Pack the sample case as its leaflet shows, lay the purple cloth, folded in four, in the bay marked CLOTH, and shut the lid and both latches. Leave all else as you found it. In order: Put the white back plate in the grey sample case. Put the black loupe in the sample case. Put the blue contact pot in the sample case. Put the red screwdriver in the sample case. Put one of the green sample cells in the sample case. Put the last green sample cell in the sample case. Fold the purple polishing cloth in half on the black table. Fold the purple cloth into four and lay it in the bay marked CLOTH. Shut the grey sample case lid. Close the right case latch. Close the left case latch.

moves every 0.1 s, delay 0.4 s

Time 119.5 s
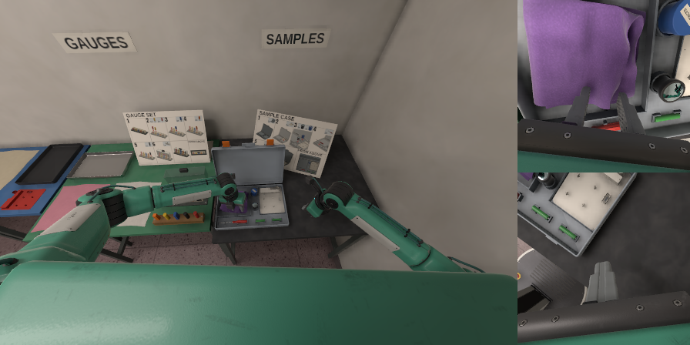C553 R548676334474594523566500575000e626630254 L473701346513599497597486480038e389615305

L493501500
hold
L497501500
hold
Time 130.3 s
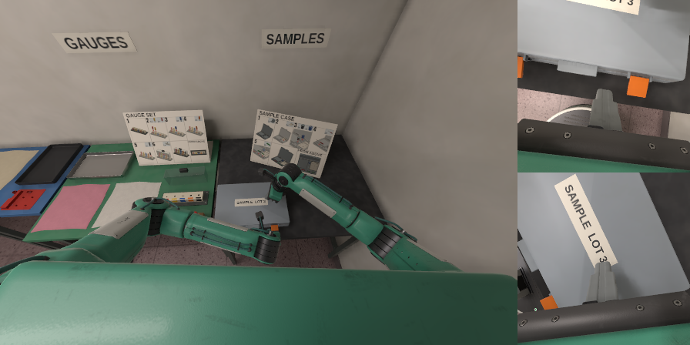C553 R506684353467594508522500598000e595636284 L505688313497589546600500506000e415628304

R494515501 L503500501
R496509501
hold
hold
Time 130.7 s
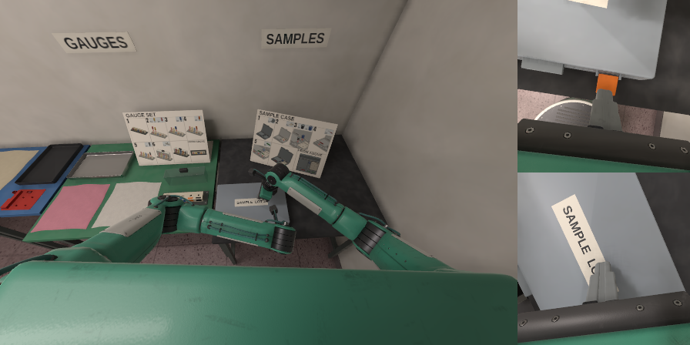C553 R498690355467594507520500598000e585637288 L516689316497591542600500506000e426628306

hold
hold
hold
L499500500
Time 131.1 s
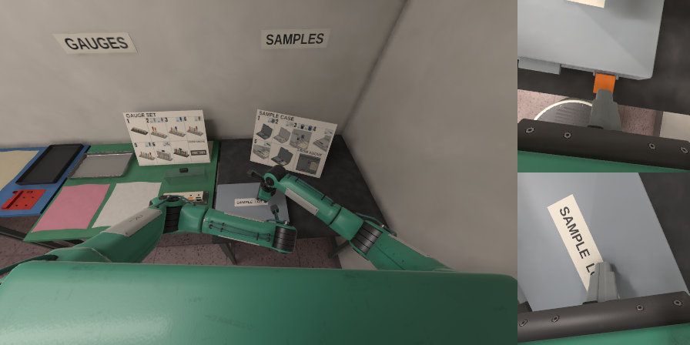C553 R497692356467594507520500598000e583638289 L516689316497591542600500506000e426629307

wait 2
L499499500
hold
R498504500 L499501500
R498508500 L499511502
R498511500 L499522504
R499512500 L499527506e503504496
L499526509500499500500e503503497
L499518513e502501500
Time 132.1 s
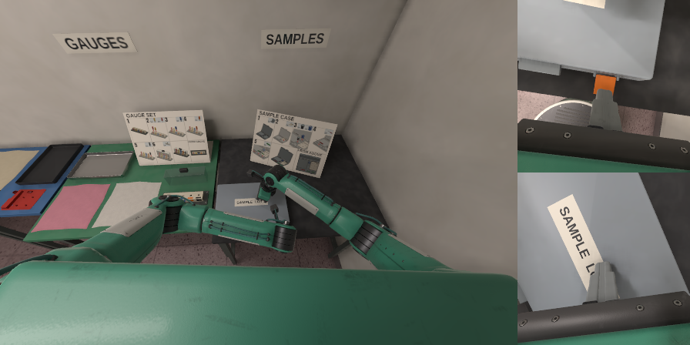C553 R497692356467594507520500598000e583638289 L516689316497591542600500506000e426629307

L498510515e500499502
L498503517
L497500519
L497498520
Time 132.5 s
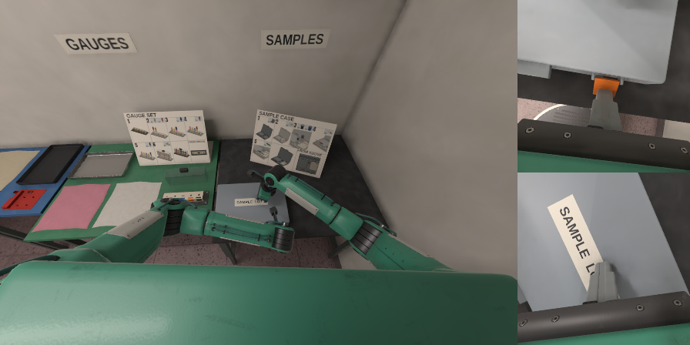C553 R497692357466594507520500598000e583638290 L516699320497590543600501506000e427631306

L497499512
R500512492 L497496498
L494494488
L478490482e478498498
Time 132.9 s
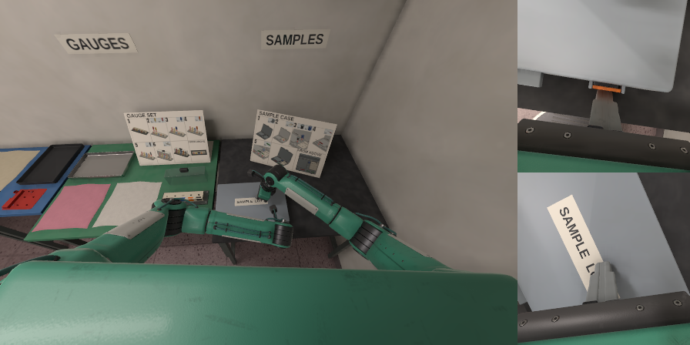C553 R497692359466594508521499598000e583638291 L516702324497591541600500506000e428630307

L460486485e460492500
L446482490e446487500
L441482492e442484497
L438482492500500500500e439480494
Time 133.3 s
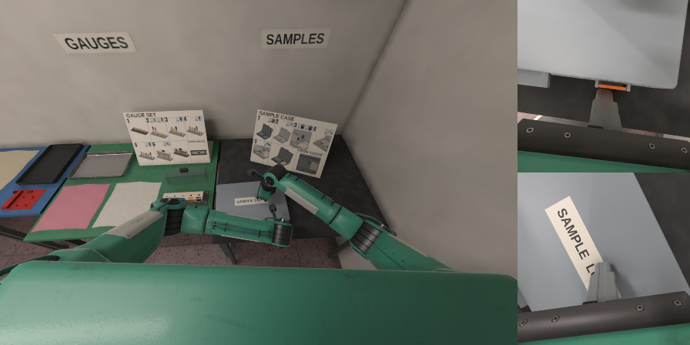C553 R496692358466594509520498598000e583638289 L515701322497591542600500507000e427630305

L440484493e442477491
L447488496e449478489
R500512492 L453494498e456479488
L464508500
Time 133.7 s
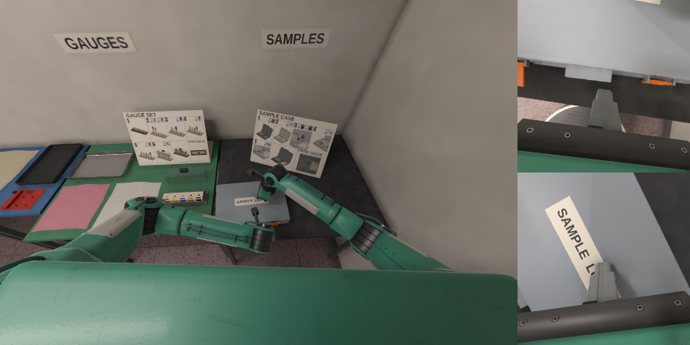C553 R497692358466594509521498598000e583638289 L496695317497590542600500506000e407626304

L476520503
L488526506
L495526508
L499518511e505502503
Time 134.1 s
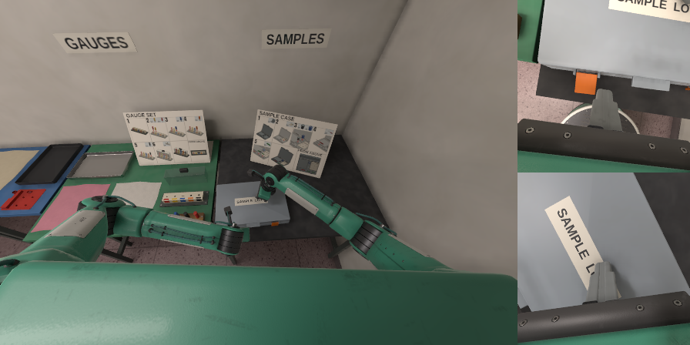C553 R497692358466594509521498598000e584638289 L473690315498590542600500506000e385617300

L500508513
L499502519
L498500521
L498497521
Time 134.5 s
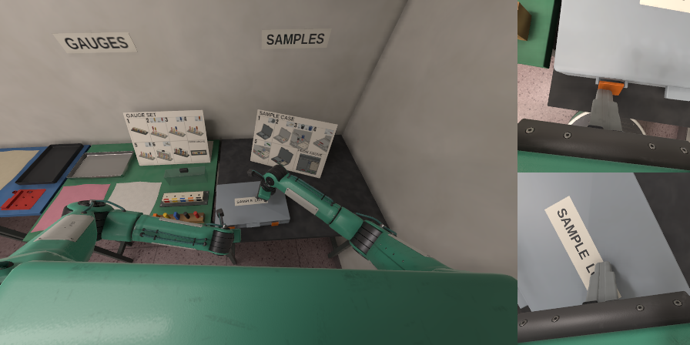C553 R497692358466594509521498598000e583638289 L466700317497591542600500506000e381617296

L499498511
L501496500
R502510492 L503494489
R503502491 L510486477e503505499
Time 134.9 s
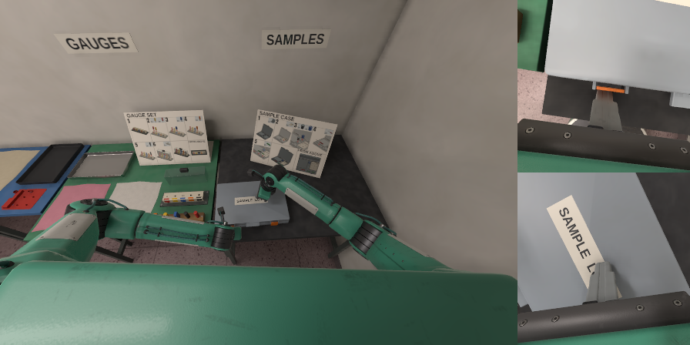C553 R496692359466593510521497598000e583638290 L466702321497591541600500506000e382616298

R506491490 L517476472501500500540e508505502
R510478490 L525468475501500500540e515506507
R516467492500501500540 L529467480500500500540e521507510
R525470488500503500540 L532468487500500500538e527507513
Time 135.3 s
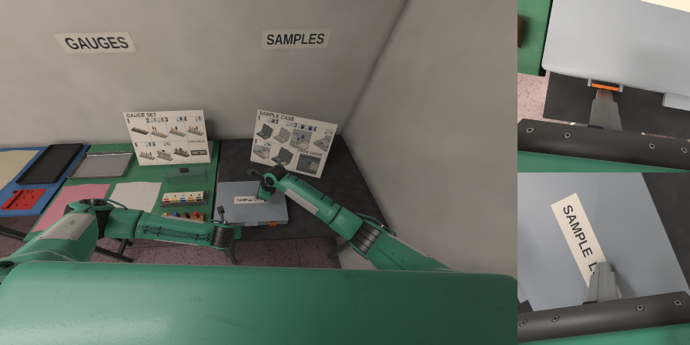C553 R496692358466594509521498598000e583638289 L466701320497591542600500506000e382617297

R534477484499505500540 L532470492
R541482481499506500536 L528476495
R544484479500507500500 L520483495
R543486479500507500500 L510490497
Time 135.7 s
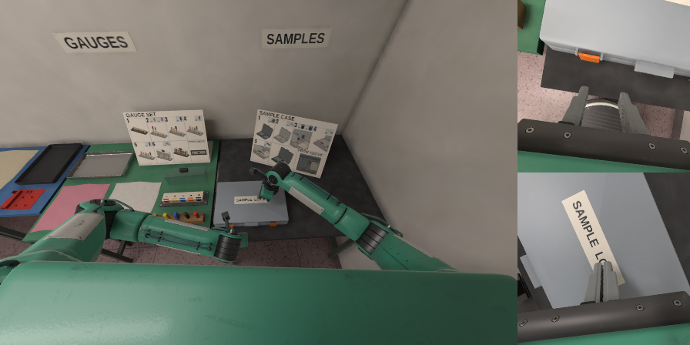C553 R500684354467594508521499598012e589637288 L475689310498591542600500506050e387619299

R538488480500506500500
R530490484499505500500
R521493489499503500500
R511496494
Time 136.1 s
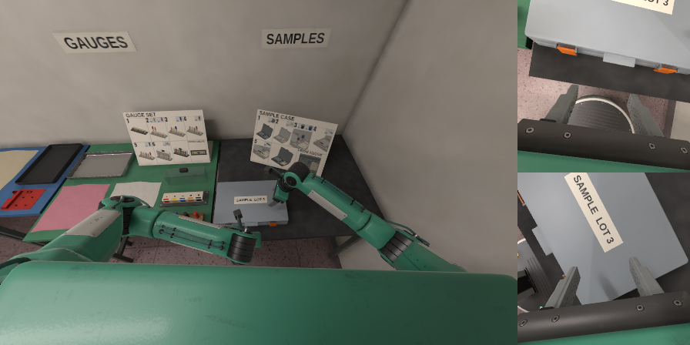C553 R516676347467594511529499596070e603635280 L486679307497591542600500506070e397622302

hold
L500500499
hold
hold
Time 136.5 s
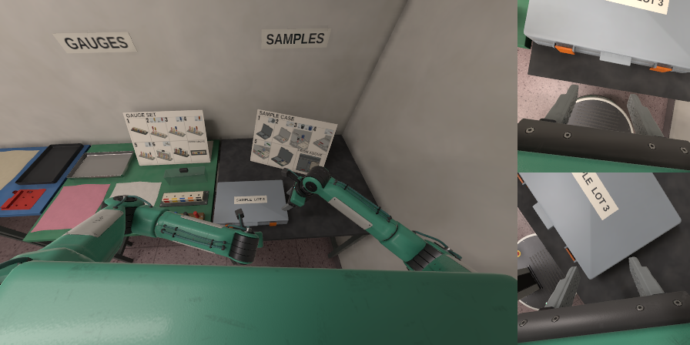C553 R529672341468594512536500593070e615632272 L487678307498591542600500506070e398622303

hold
hold
L501500498
hold
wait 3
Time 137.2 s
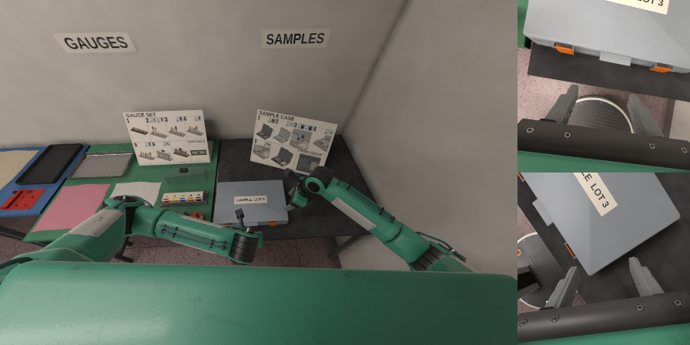C553 R530671340468594512536500593070e616631271 L487679307497591542600500506070e398623303

hold
hold
hold
hold
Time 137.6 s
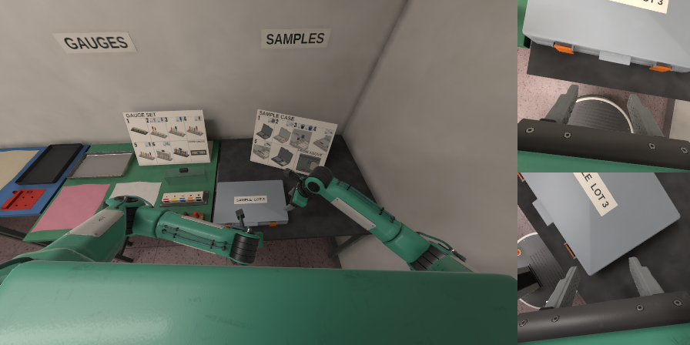C553 R530671340468594512536500593070e616631271 L487679307497591542600500506070e398623303

hold
hold
hold
hold
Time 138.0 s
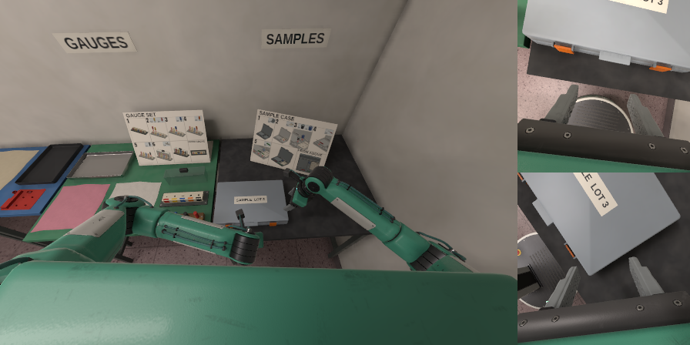C553 R530671340468594512536500593070e616631271 L487679307498591542600500506070e398623303

hold
hold
hold
hold
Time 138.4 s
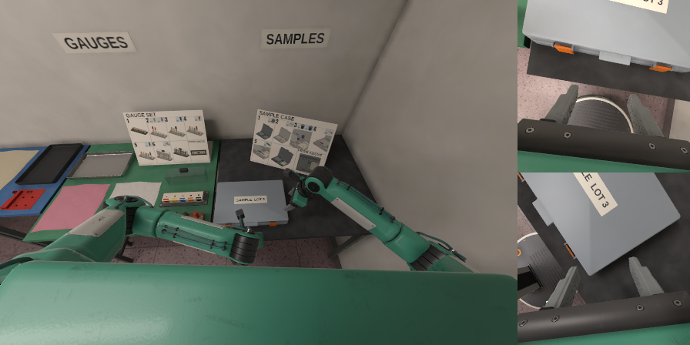C553 R530671340468594512536500593070e616631271 L487679307498591542600500506070e398623303

done
